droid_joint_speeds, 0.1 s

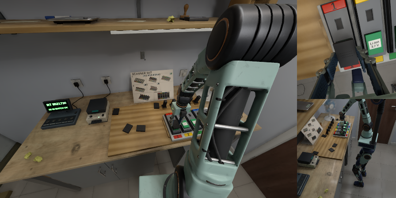R joints 13 19 1 126 0 35 -20, 399 -82 117, 0 0 -100, 14 -99 0, 49. Torso joints 419. Base. Camera 4 131 703, 74 -4 -67, -5 -100 0

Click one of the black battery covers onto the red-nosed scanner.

[-0.08, 0.15, -0.04, -0.03, -0.08, -0.08, 0.10, 0.73, 0.000, 0.000, 0.000, 0.00]
